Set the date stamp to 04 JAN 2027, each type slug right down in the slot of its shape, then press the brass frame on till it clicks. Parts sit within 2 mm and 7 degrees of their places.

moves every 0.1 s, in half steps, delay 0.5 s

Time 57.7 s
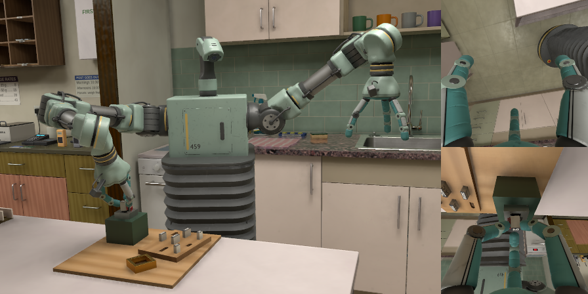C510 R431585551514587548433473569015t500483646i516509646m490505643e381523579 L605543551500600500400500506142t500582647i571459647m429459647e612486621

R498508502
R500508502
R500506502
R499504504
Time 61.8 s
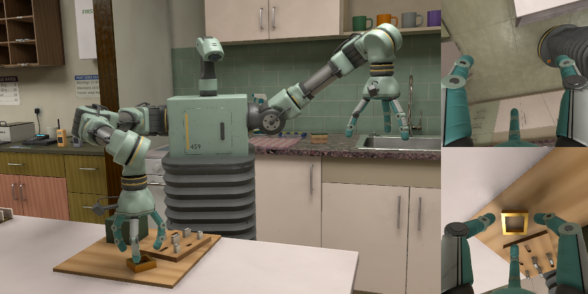C510 R447602505500600500494500600075t500454647i539523647m461523646e409532564 L605543551500600500400500506142t500582647i571459647m429459647e612486621

R497504504
R497512506
R499524506
R499530506
R499526504
R497518504t500504500i496498500m503498500
R498508502t500505500m504497500
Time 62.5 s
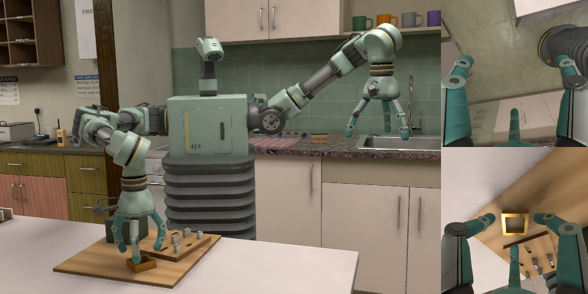C510 R447603505500600500494500600075t500454647i539523647m461523646e408533563 L605543551500600500400500506142t500582647i571459647m429459647e612486621

R497504504t500505500i496497500
Rt500505500i496497500m504498500
Rt500505500i496497500m504498500
Rt500505500i495498500m504498500
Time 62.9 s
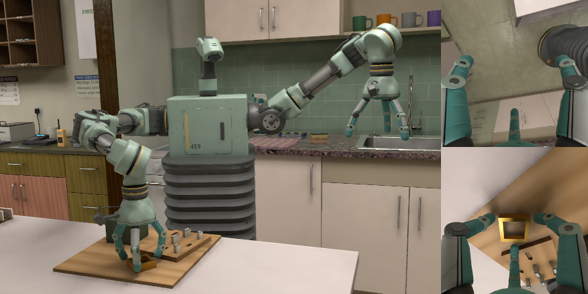C510 R447608505500600500494500600074t500455647i539522647m461523646e408536563 L605543551500600500400500506142t500582647i571459647m429459647e612486621

R499498504t500500499i500500499m504498500
Rt500505499i494496499m505497499
Rt500516495i481488493m518490494
Rt500526491i469481486m529483487
